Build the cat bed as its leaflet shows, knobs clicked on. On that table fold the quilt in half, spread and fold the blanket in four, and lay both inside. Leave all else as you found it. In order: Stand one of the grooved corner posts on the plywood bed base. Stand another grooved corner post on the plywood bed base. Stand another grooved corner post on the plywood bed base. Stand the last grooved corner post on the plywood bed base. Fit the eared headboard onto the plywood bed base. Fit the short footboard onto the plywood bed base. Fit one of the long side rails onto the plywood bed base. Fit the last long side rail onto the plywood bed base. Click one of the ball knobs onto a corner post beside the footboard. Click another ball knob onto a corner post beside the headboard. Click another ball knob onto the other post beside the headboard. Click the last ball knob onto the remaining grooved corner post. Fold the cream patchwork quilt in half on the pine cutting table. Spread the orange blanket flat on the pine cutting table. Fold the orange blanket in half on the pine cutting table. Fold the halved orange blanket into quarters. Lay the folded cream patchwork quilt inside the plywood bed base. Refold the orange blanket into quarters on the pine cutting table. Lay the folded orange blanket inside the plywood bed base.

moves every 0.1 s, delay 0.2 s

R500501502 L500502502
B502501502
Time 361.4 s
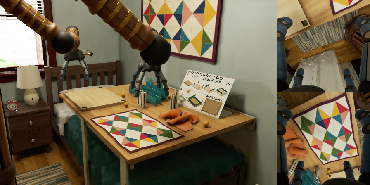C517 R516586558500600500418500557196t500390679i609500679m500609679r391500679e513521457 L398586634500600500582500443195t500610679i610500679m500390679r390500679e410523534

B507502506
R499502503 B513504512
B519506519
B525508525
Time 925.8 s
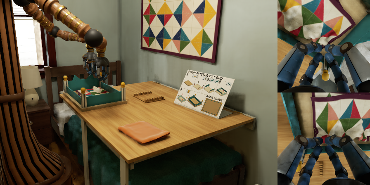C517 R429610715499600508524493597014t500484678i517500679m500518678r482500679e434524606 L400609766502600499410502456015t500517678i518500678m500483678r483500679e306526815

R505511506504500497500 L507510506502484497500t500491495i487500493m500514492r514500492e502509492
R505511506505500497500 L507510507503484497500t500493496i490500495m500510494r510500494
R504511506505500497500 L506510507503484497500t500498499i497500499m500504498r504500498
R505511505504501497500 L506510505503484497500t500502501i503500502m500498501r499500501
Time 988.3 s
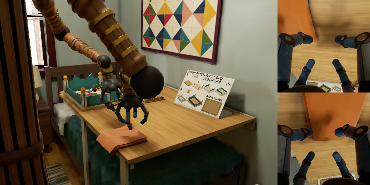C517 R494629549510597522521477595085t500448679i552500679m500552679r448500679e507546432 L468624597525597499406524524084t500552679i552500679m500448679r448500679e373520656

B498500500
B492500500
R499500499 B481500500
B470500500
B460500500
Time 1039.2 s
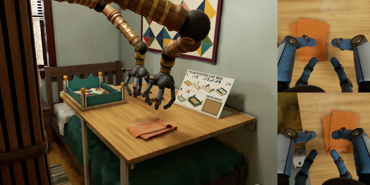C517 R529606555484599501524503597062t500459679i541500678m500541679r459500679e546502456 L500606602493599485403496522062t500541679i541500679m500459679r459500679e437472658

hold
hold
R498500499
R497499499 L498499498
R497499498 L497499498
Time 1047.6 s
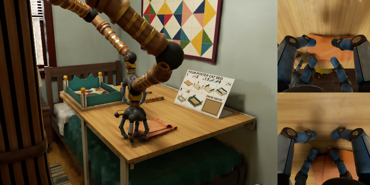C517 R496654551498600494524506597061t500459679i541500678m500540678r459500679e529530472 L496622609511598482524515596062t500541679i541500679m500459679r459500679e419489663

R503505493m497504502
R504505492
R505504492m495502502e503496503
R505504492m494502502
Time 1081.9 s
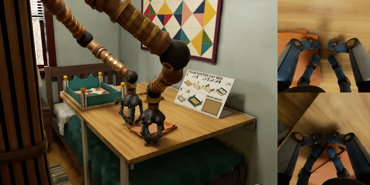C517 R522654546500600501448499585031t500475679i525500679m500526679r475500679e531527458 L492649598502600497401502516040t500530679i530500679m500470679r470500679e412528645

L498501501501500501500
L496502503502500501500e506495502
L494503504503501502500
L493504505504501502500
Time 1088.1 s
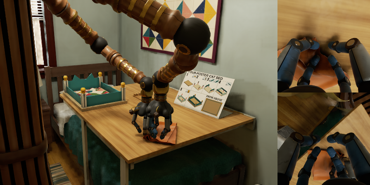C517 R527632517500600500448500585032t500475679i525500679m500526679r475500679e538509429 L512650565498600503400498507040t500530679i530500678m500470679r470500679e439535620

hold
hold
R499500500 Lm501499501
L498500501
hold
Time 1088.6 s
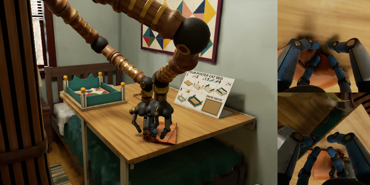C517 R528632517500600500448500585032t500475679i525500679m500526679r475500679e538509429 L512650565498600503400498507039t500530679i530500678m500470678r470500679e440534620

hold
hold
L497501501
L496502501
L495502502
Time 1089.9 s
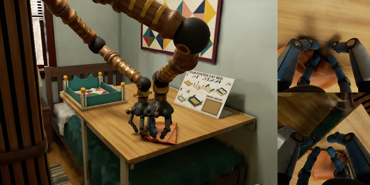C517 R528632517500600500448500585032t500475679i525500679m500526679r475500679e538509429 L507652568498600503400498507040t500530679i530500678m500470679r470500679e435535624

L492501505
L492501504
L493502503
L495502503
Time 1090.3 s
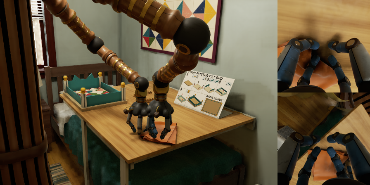C517 R528632517500600500448500585032t500475679i525500679m500526679r475500679e538509429 L504652570498600503400498508040t500530679i530500678m500470679r470500679e432536626

L497501502
L498500501
hold
hold
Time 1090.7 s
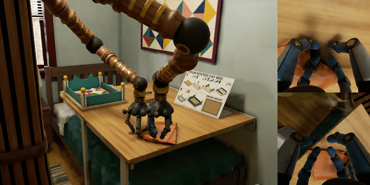C517 R528632517500600500448500585032t500475679i525500679m500526679r475500679e538509429 L503652571498600503400498507040t500530679i530500678m500470679r470500679e431536627

L495501502t500503500i503500500m500497500r497500500
L490500503t500509500i509500500m500492500r492500500
L485499505t500514500i514500500m500486500r487500500
L482498508500501500500t500517500i517500500m500483500r483500500e491494513
L485495508500507500500t500517500i518500500m500482500r482500500
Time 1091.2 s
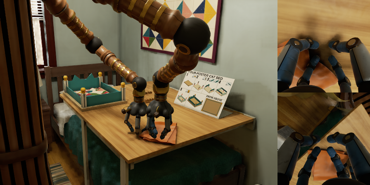C517 R528632517500600500448500585032t500475679i525500679m500526679r475500679e538509429 L500652572498600503400498507050t500535679i535500678m500465679r465500679e428536629

L489492506499513500500t500517500i518500500m500482500r481500500
L493490505499516501500t500515500i517500500m500483500r483500500
L494489505500517501500t500510500
L495488505500517500500
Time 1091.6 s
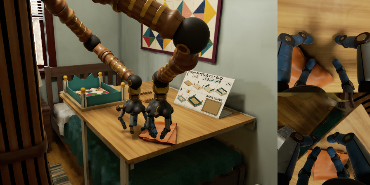C517 R528632517500600500448500585032t500475679i525500679m500526679r475500679e538509429 L495649575499600502402498521094t500557679i556500679m500444679r444500679e426531635

L494488505499517500500
L495487505499517500500
L495488505499517500500e508479512
L495488504499517501500
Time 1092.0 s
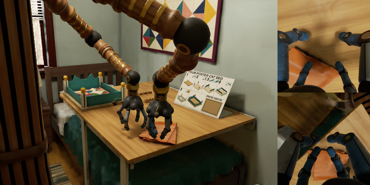C517 R528632517500600500448500585032t500475679i525500679m500526679r475500679e538509429 L493643577500600502411499546109t500564679i564500678m500436679r436500679e427524641

L495487504499517501500
L495488505499517500500
L495488505499517500500
L495489504500515500500
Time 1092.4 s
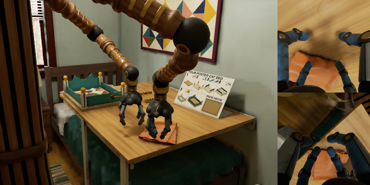C517 R528632517500600500448500585032t500475679i525500679m500526679r475500679e538509429 L491638579500600501427499568109t500564679i565500678m500435679r435500679e430516646

L496490504500513500500
L497493503499510500500
L497495502499506500500
L498498501500503501500
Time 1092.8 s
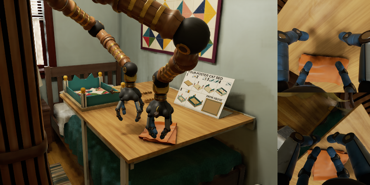C517 R528632517500600500448500585032t500475679i525500679m500526679r475500679e538509429 L490633581500600500444500583109t500564679i565500678m500435679r435500679e431510649

L499500501
L499501500500500500500
hold
Lt500497500i498500500m500503500r503500500
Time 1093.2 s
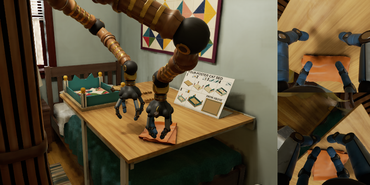C517 R528632517500600500448500585032t500475679i525500679m500526679r475500679e538509429 L490632581500600500448500585109t500564679i565500678m500435679r435500679e431509649

R499501501 L499501499t500492500i492500500m500508500r508500500
R500502502 L500502496t500488500i488500500m500512500r512500500
R501502504 L501502493t500488500i488500500m500512500r512500500
R502502505500501500500 L501503491500501499500t500488500i489500500m500512500r512500500e508499496
R502503506 L502503489t500488500i489500500m500512500r512500500
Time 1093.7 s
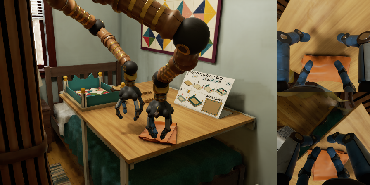C517 R528632518500600500448500585032t500475679i525500679m500526679r475500679e538509430 L490632580500600500448500585091t500555679i556500679m500444679r444500679e432510648

R503504506500501501500 L502503488t500488500i489500500m500512500r512500500
R503504507 L502504487500501499500t500488500i489500500m500512500r512500500
R503503507 L502504487t500488500i489500500m500513500r512500500
R503503507501501500500 L503503487t500495500i489500500m500506500r510500500
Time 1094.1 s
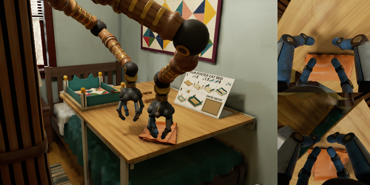C517 R530634521499600500449499586032t500475679i525500679m500526679r475500679e538510432 L491633575500600500448500586061t500540679i543500679m500458679r458500679e435511645

R503504507 L503503487499501499500t500496500i495500500m500506500r505500500
R502504507500501500500 L502504487i495500500r503500500
R503504507 L502504488t500497499i497500499m500505499r503500499
R503504507 L502504488500501499500t500494497i492500497m500509496r509500496
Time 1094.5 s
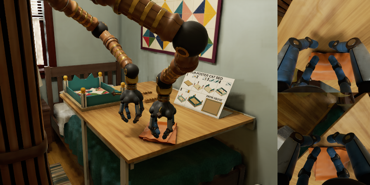C517 R531635523498600501450499587032t500475679i525500679m500526679r475500679e538512434 L493634570501600499450501586045t500531679i533500679m500467679r468500679e437513642

R503503507500501501500 L502504487t500500499i499500500m500501500r501500500
R503503507 L503503487t500502501
R503503507 L503503487500501499500r496500502
R502504507501501500500 L502504487e509501492
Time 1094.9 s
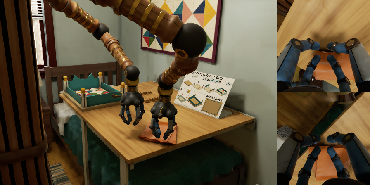C517 R534637527497600500451498587032t500475679i525500679m500526679r475500679e538513438 L494636563502600499451502587035t500528677i528500678m500473678r473500677e440516638

R502504507 L502504488e508501492
R502505507500501500500 L503504488500501499500e507502492
R502505507 L503505488e507503491
R502505508 L504507490e507503491
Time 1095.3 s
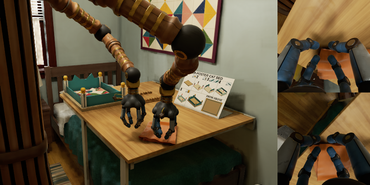C517 R535638530497600501452497588032t500475679i525500679m500526679r475500679e538515441 L496637558503600499452502588039t500530679i530500678m500471679r470500679e444518633

R502506508500500500500 L505508490
R502507508 L506508491
R501508508 L506508492
R500508508 L506509493
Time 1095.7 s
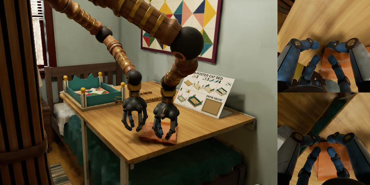C517 R537641533496600501453498588032t500475679i525500679m500526679r475500679e538516445 L499640553503600499452502588039t500530679i530500678m500471679r470500679e446521628

R500508508 L506509493
R500506507 L506508494
R500506506 L505507496
R500505505 L503505496
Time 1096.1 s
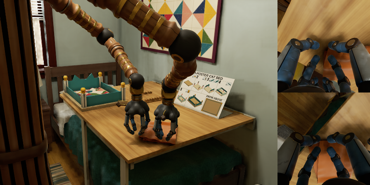C517 R538644537496600501453498588032t500475679i525500679m500526679r475500679e537519449 L502644549503600499452502588039t500530679i530500678m500471679r470500679e449523624

R499503504 L502504498
L500502499
hold
R499501500
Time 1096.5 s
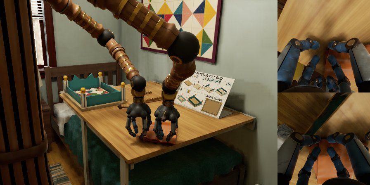C517 R538646538496600501453498588032t500475679i525500679m500526679r475500679e536520450 L504646548503600499452502588039t500530679i530500678m500471679r470500679e449524622

hold
L499501500
R500501500 L500502499
R501502499 L500503498
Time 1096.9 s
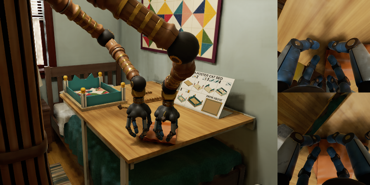C517 R538646538496600501453498588032t500475679i525500679m500526679r475500679e536520450 L504646548503600499452502588039t500530679i530500678m500471679r470500679e449524622

R502503498 L501505498
R503503498 L502507497
R503504499 L501507496499500499500
R503504499 L501507497
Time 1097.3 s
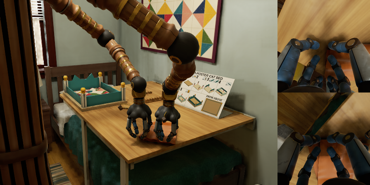C517 R539647538496600501453498588032t500475679i525500679m500526679r475500679e536520450 L505648547503600499452502588039t500530679i530500678m500471679r470500679e450525620

R501505499 L501507499
R500505499 L500508499
R500505500e501498504 L499507499
R500503500 L498505500
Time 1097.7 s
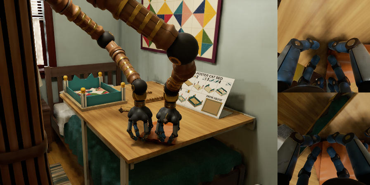C517 R541649537496600501453498588032t500475679i525500679m500526679r475500679e535521451 L506651546504600498452503588039t500530679i530500678m500471679r470500679e450527618

R499502500
hold
L499501500
hold
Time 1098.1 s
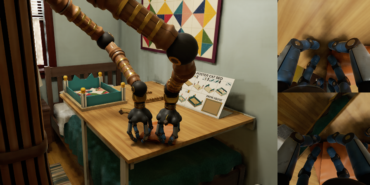C517 R541650537496600501453498588032t500475679i525500679m500526679r475500679e536521451 L505652546504600498452503588039t500530679i530500678m500471679r470500679e449528617

hold
hold
L499502500
hold
Lr499499501
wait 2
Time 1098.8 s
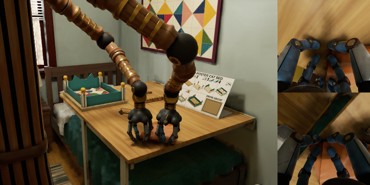C517 R541650537496600501453498588032t500475679i525500679m500526679r475500679e536521451 L506653545504600499452503588040t500530679i530500678m500471679r471500679e449528617

L498502500
L498503500
hold
L499502500
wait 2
Lr498499501
L499503500
hold
L498503500
Lr497498501e504496500
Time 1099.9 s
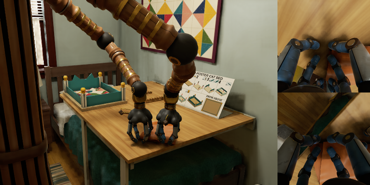C517 R541650537496600501453498588032t500475679i525500679m500526679r475500679e536521451 L506653545504600499452503588040t500530679i530500678m500471679r471501679e449528617

hold
hold
L498503500
Lr497498502
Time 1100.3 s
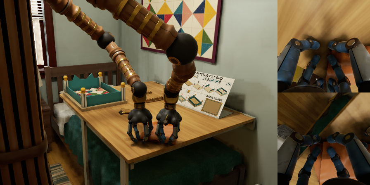C517 R541650537496600501453498588032t500475679i525500679m500526679r475500679e536521451 L506653546504600499452503588040t500530679i530500678m500471679r471500678e450527617

L498504500
hold
Lr496498502
hold
hold
Lr496497503
L498504500r495497503
L498505500
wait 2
R499503501 Lr494497503
R499504501
R499503500
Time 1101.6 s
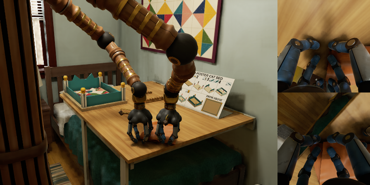C517 R541651537497600501453498588032t500475679i525500679m500526679r475500679e535521452 L506653546505600499452503588040t500530679i530500678m500471679r471500678e450528617

hold
Lr493497503
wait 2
R499501500 Lr493497504
R498502500m499500500
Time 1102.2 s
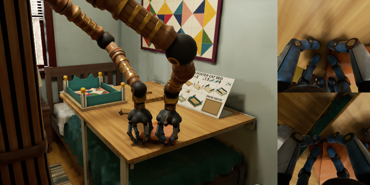C517 R541651537496600501453498588031t500475679i525500679m500526679r475500679e535522452 L506653546505600499452503588040t500530679i530500678m500471679r471500678e450528617

Lr492497504
R499501501
Lr492496504
hold
Rm500500501 Lr491496504
R499501500m501500501
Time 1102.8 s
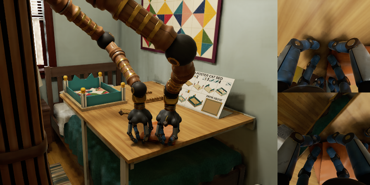C517 R541652537496600501453497588031t500475679i525500679m500525679r475500679e535522452 L506653546505600499452503588040t500530679i530500678m500471679r471500679e450528617

hold
R499502500
hold
hold
Rm501501500 Lr490496504
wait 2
R499502500
hold
Rm501501500
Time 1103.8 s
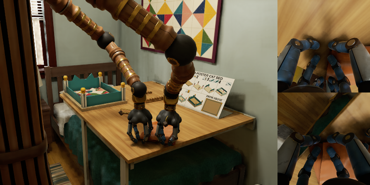C517 R541652537497600501453497588031t500475679i525500679m500525679r475500679e535522452 L506653546505600499452503588040t500530679i530500678m500471679r471500679e450528617

Lr490497504
Rr500501500 Lr489497504
hold
hold
R499502500
Rr500500499
hold
hold
R498502500r499500500
hold
R499502500r499500501
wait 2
R499503500
hold
